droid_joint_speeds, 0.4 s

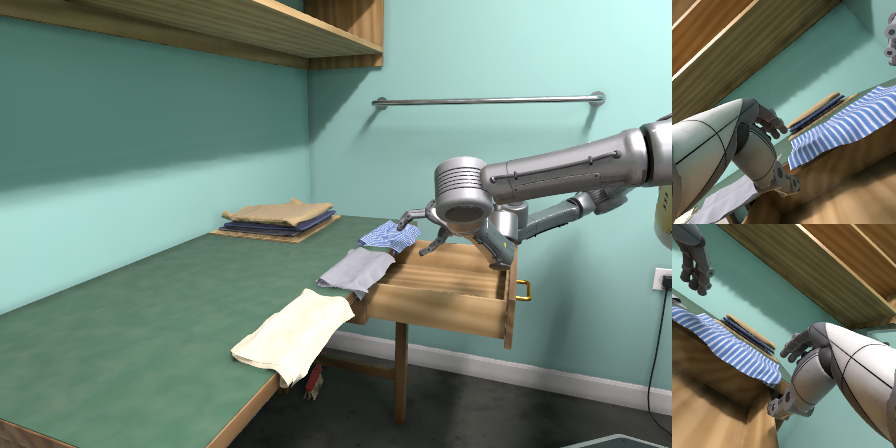R joints 22 57 -51 107 -48 -39 107, 668 -245 819, 75 13 -65, 64 11 76, 72, tips 11 7 134, 25 95 135, 7 95 135, -11 96 132. L joints 77 23 -109 103 -7 -103 126, 666 -27 829, 74 8 -67, -66 -7 -75, 72, tips 11 -7 134, 25 -95 135, 6 -95 135, -11 -96 131. Torso joints 610. Base. Camera 265 1093 1171, 48 -84 -25, -87 -50 -1

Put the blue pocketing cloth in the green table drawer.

[0.15, -0.17, 0.01, -0.37, -0.08, 0.18, 0.10, 0.30, 0.000, 0.000, 0.000, 0.000, 0.000, 0.000, 0.000, 0.000, 0.000, 0.000, 0.000, 0.000, -0.04, -0.03, -0.06, -0.20, -0.06, 0.11, 0.08, 0.30, 0.000, 0.000, 0.000, 0.000, 0.000, 0.000, 0.000, 0.000, 0.000, 0.000, 0.000, 0.000, -0.003, 0.000, 0.000, 0.000]
